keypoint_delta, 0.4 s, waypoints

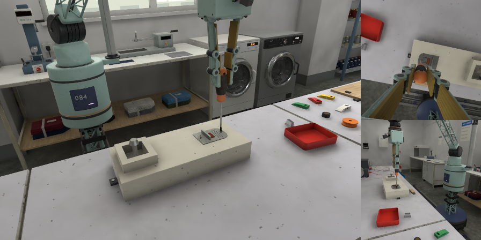R 112 211 689, 0 100 0, -88 0 -48, 31. Camera 461, -2 45 89, 100 5 0

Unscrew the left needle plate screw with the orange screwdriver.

R501500501477500472524500528
